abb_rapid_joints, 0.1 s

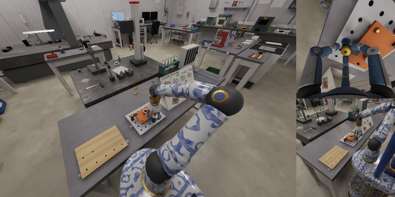R joints 106 42 86 126 -50 62 7, 331 -213 79, 0 0 -100, 100 3 0, 34, tips 0 -25 147, 22 13 147, -22 13 146. Torso joints 525. Base. Camera 5 99 685, 57 -45 -68, -62 -79 0
MoveAbsJ [105.6,42.0,86.4,126.4,-49.6,61.7,6.8], vmax, fine, tool0;
g_MoveTo 34.1;
Set_thumb [0.0,-25.1,146.6];
Set_index [21.5,12.6,146.7];
Set_middle [-21.6,12.7,146.3];
Set_torso [524.9];
Set_base [0.0,0.0,0.0];

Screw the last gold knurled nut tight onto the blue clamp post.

MoveAbsJ [105.9,48.7,90.1,126.5,-54.9,66.9,-17.0], vmax, fine, tool0;
g_MoveTo 34.2;
Set_thumb [0.0,-24.8,146.5];
Set_index [21.7,12.8,146.8];
Set_middle [-21.9,12.1,146.2];
Set_base [0.2,-0.2,0.0];
